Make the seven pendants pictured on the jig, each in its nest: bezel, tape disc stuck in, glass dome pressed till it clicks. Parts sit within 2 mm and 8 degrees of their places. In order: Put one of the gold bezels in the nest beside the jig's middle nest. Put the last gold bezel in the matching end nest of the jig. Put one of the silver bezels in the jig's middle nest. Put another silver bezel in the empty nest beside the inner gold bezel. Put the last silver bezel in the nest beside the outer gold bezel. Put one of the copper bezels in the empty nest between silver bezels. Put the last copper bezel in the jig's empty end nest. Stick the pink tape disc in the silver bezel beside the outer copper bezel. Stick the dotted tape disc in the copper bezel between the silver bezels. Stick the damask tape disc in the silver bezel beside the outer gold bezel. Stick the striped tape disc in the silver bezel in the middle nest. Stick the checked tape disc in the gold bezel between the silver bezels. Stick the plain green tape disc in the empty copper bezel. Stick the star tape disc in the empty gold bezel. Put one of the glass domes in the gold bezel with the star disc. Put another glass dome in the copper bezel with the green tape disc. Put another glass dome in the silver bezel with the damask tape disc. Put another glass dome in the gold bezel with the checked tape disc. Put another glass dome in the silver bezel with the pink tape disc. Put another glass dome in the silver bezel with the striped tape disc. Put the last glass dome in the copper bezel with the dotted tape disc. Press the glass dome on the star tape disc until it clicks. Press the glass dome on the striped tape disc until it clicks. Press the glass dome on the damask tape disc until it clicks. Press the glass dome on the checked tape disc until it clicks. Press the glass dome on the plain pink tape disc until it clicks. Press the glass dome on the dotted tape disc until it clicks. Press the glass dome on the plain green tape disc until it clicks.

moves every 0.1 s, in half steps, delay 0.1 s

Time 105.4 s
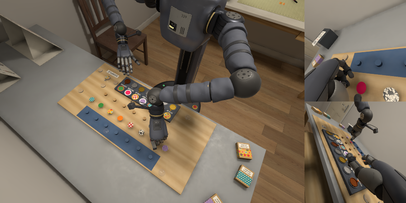C557 R466675423506594467518466408029t564599575i525639601m504647609r483636606l458614593e429614532 L502682316500600499492501600024t516480607i516426608m506456574r490460566l479461559e573601333

Rt495499504i502494506m500480511r500498502
Rt492488515i502482515m500424514r503447521l504478513
Rt484482519i502476517m501397476r506403497l514436507
Rt477481514i502482512m501420443r507409455l519422474
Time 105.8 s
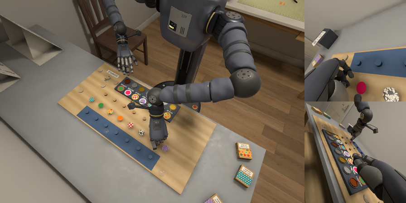C557 R466675423506594467518466408000t552592588i528624614m505573620r490587621l464592604e429614532 L502682316500600499492501600024t516480607i516426608m506456574r490460566l479461559e573602333

Rt481488507r500449441l514446452
Rt488496501i500492504r500489460l507482459
Rt497498500m500501493r501501486l503499486
Rt500498500m500501497r501501495l501501495 L500500500
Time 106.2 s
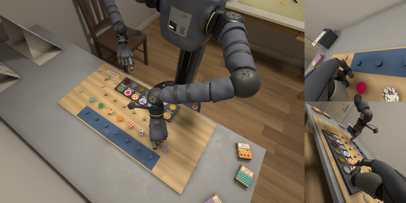C557 R466675423506594467517466408000t533581594i529611621m505540566r490537561l478537557e429614532 L502682316500600499492501600024t516480607i516426608m506456574r490460566l479461559e573601333

R500506500l501500498
R500518500t500498501
R500526500t500499500r500500499l500500499
R500528500t499499500
